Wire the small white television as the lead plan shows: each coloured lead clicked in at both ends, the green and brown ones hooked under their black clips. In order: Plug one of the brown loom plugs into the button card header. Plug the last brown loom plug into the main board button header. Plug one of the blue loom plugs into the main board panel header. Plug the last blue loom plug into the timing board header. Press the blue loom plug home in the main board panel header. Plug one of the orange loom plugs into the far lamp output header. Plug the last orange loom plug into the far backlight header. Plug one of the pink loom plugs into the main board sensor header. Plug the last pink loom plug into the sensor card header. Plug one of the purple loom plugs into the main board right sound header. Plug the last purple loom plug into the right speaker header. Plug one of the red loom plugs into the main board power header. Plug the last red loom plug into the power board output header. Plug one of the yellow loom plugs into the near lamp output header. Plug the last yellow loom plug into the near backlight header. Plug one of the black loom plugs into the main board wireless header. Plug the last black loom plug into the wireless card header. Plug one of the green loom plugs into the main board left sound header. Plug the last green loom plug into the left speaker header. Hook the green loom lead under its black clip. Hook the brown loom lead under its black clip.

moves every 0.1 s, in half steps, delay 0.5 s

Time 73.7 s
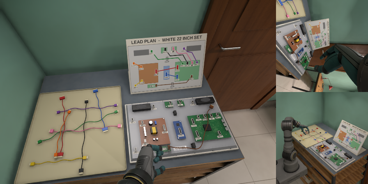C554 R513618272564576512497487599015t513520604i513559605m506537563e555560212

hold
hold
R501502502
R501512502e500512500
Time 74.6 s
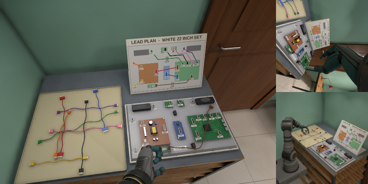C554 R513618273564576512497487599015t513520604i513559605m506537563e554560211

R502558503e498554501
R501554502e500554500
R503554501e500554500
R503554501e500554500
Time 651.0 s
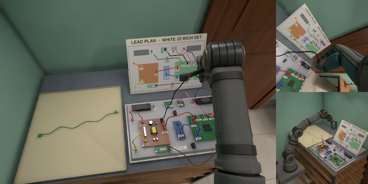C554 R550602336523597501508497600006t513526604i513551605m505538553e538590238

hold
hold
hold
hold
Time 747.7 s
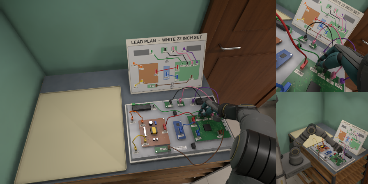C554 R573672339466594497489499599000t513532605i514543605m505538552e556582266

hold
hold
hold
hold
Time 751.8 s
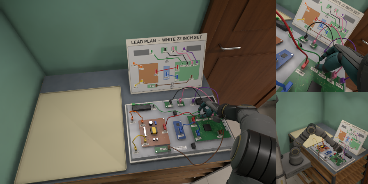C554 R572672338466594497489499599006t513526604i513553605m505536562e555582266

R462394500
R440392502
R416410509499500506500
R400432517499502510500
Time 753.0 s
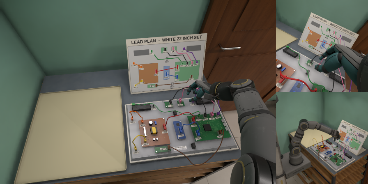C554 R549640343457590497491499600012t512522604i513556605m505537562e546571252

R399556520497504523500
R403560517497504523500
R403562517497504523500
R409562516498504520500e478532544
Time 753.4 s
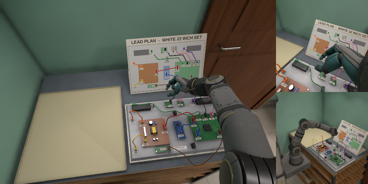C554 R525642350444583496493500600012t512522604i513556605m505537562e542573255

R424562514498504515500
R444560508499504510500
R464558506
R477556505
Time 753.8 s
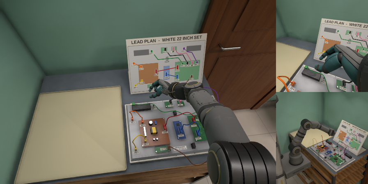C554 R510650353435576496495501600012t512522604i513556605m505537562e540576260

R483556503501500502500
R487554501
R491538501
hold
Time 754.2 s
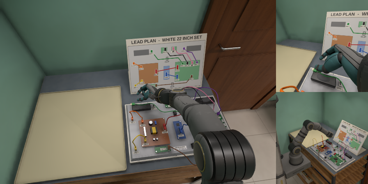C554 R498660355429570497497501600012t512522604i513556605m505537562e537581267

hold
hold
hold
hold
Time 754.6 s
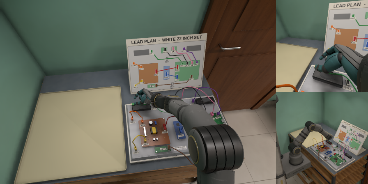C554 R495669356428570497497501600012t512522604i513556605m505537562e536586272

hold
hold
R503498501
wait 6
R498514501501496502500
R497526502502492503500
R497530502
R499522503502496503500
R500516500
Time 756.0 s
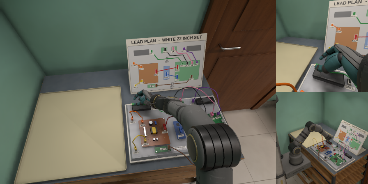C554 R495670356428570497497501600012t512522604i513556605m505537562e536587273

R500512500
R500510500
hold
hold
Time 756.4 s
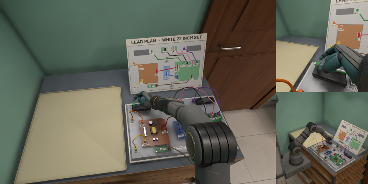C554 R494674356427569495493500600012t512522604i513556605m505537562e537589276

hold
Rt499505500i500495500
hold
Ri500495500
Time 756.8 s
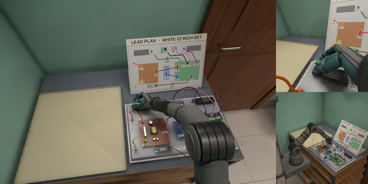C554 R494676356427568495493500600012t513522604i513556605m505537562e537591277

Rt499504500i500494500
Rt499504500i501495500
Rt499504500i501494500
Rt499503499i501496499
Rt499507498i501492497m500500498
Rt500511496i502489495m500500497
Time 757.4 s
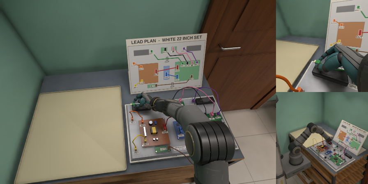C554 R494676356427568495493500600006t514526604i513552605m505537562e537591277

hold
Rt500513496i502489496m500500497
Rt500509498i501492498m500500497
Rt499506499i500495499
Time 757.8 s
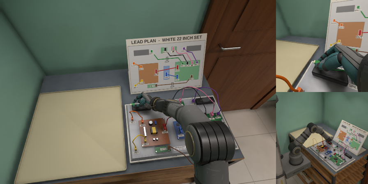C554 R494676356427568495493500600003t514527605i513549606m505537562e537591277

Rm500500497
hold
Rt499507498i501492498
Rt500509497i502491497
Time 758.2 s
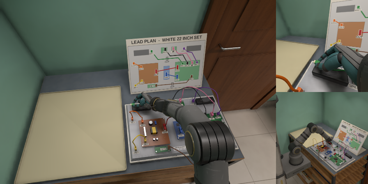C554 R494676356427568495493500600002t514527604i514548605m505537559e537591277

R501494502t499507497i501492497m500501499
R503488501t499506498i501493498
R503478501i501494498
R503472498m500500501
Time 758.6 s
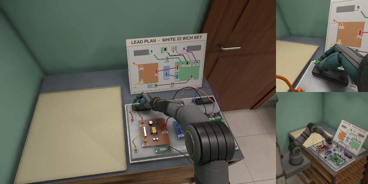C554 R494676356427568495493500600003t514528605i513549606m506537556e537591277

R503466498t501506499i501494498
R505464497m500499501
R505472497
R504484500
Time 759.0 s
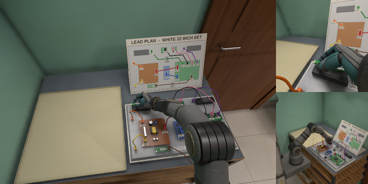C554 R494675356427568495493499600003t513527604i513549606m506538555e537590276

hold
hold
hold
hold
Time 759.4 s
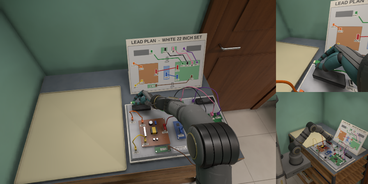C554 R494671356427568495493500600003t513527605i514549606m506537556e537588274

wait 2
R504482500502500485500t501510497i501491497
R509468499504500469500t502512496i502489496m500501499
R513454499506500456500m500501498
R513452499506498452500
R514450501506500452500i501488496m500500498
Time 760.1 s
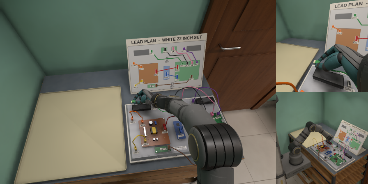C554 R495669356427568495493500600003t514527605i513549606m506537556e537587274

R514450501507500451500t501514496i502486495
R514450501507500451500t501512496i502487495
R517454501507500451500t501515495i503485494
R520464502507500451500t501517494i502483493
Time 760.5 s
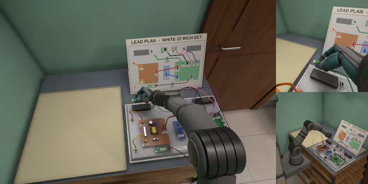C554 R497664355442581497493499600002t514528604i514549606m506538554e534582268

R524476501507500451500t502519493i503481492
R525484503507500451500t502521491i504479490
R527488502507500451500t502523490i505477489
R527490502506500452500
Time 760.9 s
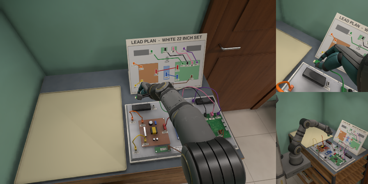C554 R499657355463593499492497600002t515528605i514548606m506538553e529578262

R527490502506500452500
R527492502506500449500
R527494502507500451500
R525508503507500451500
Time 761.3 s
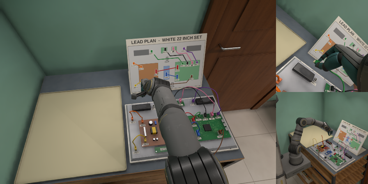C554 R504653356490599503491496600001t515529604i513548606m506538553e521577257

R524524504507500451500
R519540505507500451500t501519492i504480491e419568494
R519550505507500451500t501517494i504482493
R517554504507500451500t500510497i502488496m500500499
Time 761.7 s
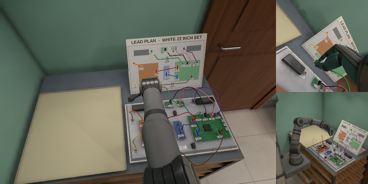C554 R509652356518598506490496599001t515529604i513548606m506538553e512580254

R517556504507500454500
R512556500506500464500
R509556495504500476500
R504554491502500485500
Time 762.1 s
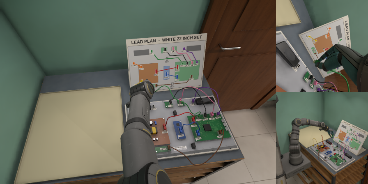C554 R514656357544589510488495599001t515529604i513548606m506538553e501587252

R501550490501500490500
R500544493
R501536494
R503522498
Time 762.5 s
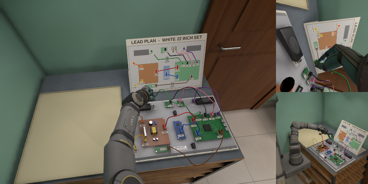C554 R516666357565575513487495599002t515528605i513548606m506538552e487604251

hold
hold
hold
hold
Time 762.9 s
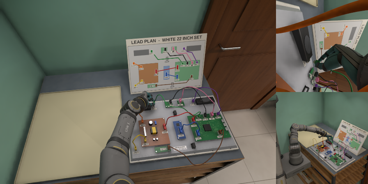C554 R517673355569572513487495599002t515528605i513548606m506538552e484611251

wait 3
R501502502494494499500
R501502502490488499500
R501502502490488499500
hold
hold
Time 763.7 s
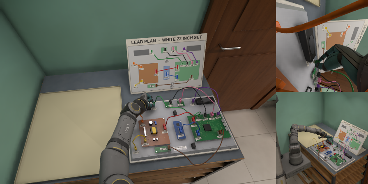C554 R517674355569572513487495599002t515528605i513548606m506538552e484611251

hold
hold
hold
hold
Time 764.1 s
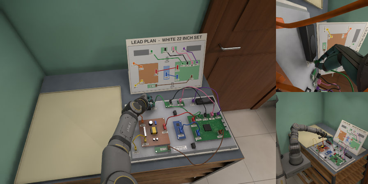C554 R517675355568572513482499598002t515528605i513548606m506538552e485609252

R504500500
hold
R504504500
R502506499
R502508499
R502506499501500502500
R503506501503500501500
R503506501t500514495i503486494
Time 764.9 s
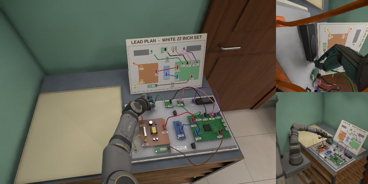C554 R517675355568572513481500598002t515528605i513548606m506538552e486608252

R503506501503500501500t500516494i503484493
Rt501518493i503482492
Rt502520493i503479491
Rt503521491i503477489
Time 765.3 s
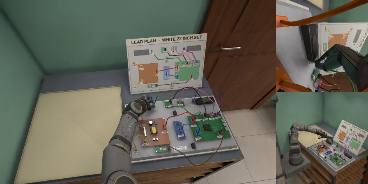C554 R517676355568572513481500598002t514528605i513548606m506538552e486609252

R504502500t504522491i503476488
Rt505522491
Rt505523490i504474487
R504504500500502500500t505524489
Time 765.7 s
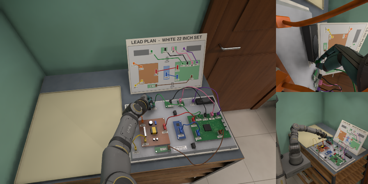C554 R517676355568572515481498598002t513529604i514549606m506538552e485609252

R504506500501502502500t505525489
R504508500503504501500i505474487
R504508500504502502500
R504508500503502501500
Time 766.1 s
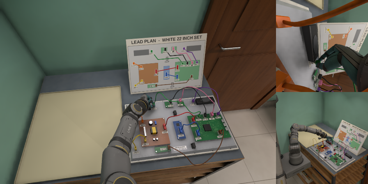C554 R517676355568572515481498598001t512529604i514548606m506538552e485610252

hold
hold
hold
hold
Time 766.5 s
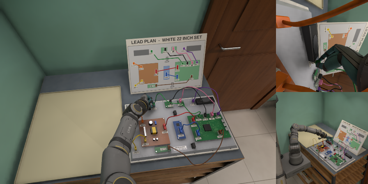C554 R517677355568572515482496598001t512529604i513548606m506538552e485611251

hold
Rt507524489
hold
hold
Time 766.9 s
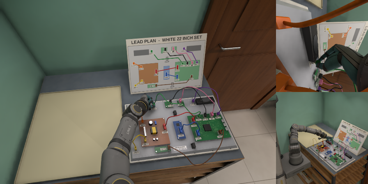C554 R517677355567572515483495598001t512529604i513549606m506538552e484611251

R503508501503500498500
R502508499507500496500
R502510499509502495500
R503512498508502498500
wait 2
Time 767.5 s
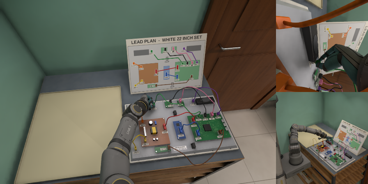C554 R517677355567572515483495598001t513530604i513549606m506538552e484611251

hold
hold
hold
hold
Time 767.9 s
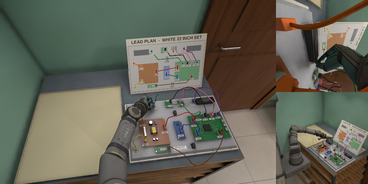C554 R517677355569570518483491598001t512530604i513549606m506538552e482615249

Rt508525488i506472485
hold
R506512501500502500500t509525488
R506516501503504501500
R504518500506504501500
R506520499507504503500
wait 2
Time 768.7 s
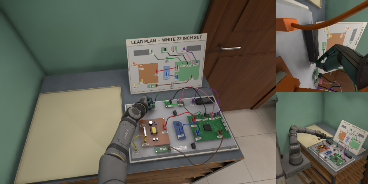C554 R517677355569570519483490598000t512530604i513549606m506538552e482615249

R506512501500502500500
hold
hold
hold
